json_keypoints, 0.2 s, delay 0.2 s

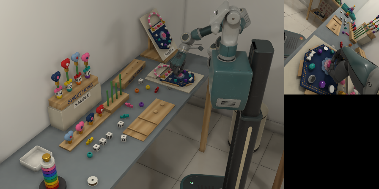R 247 -423 32, 1 1 -100, 48 88 1, 0, tips 18 39 102, 19 57 104, 7 44 68, -10 40 60, -22 40 54. Base. Camera 275 1408 1155, 9 -82 -57, -99 -11 0
{"arm": {"points": [246.5, -424.3, 151.8, 242.7, -431.9, 31.6, 252.3, -414.4, 31.9], "thumb": [17.7, 38.7, 102.3], "index": [19.3, 56.6, 103.5], "middle": [6.6, 43.7, 67.8], "ring": [-10.0, 40.0, 60.2], "little": [-21.5, 39.8, 54.2]}, "base": [0.0, 0.0, 0.000]}

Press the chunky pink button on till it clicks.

{"arm": {"points": [243.3, -424.6, 201.8, 232.1, -446.3, 81.6, 256.5, -401.6, 82.0], "thumb": [15.3, 14.7, 108.3], "index": [15.5, 79.2, 109.5], "middle": [6.6, 43.2, 74.6], "ring": [-9.9, 39.9, 65.2], "little": [-21.5, 38.8, 59.3]}, "base": [-0.1, -0.2, -0.002]}
